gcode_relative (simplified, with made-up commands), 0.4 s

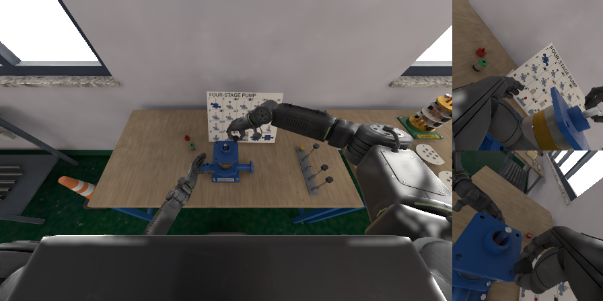R 535 -43 1050, 0 1 -100, 34 94 1, 21, tips 11 22 104, 19 54 105, 6 56 105, -8 36 47, -18 35 43. L 456 80 966, 43 -90 3, -88 -41 24, 81, tips 13 21 97, 18 -99 98, 3 -100 99, -11 -100 97, -24 -97 79. Base. Head 0 57. Camera 123 0 1589, 54 0 -84, 0 -100 0

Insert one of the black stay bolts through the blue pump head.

T1 G91 G1 X0.4 Y0.4 Z-13.2 A0.0 B0.0 C0.0 S5.6
T1 M100 (thumb) -0.3 -0.6 1.0
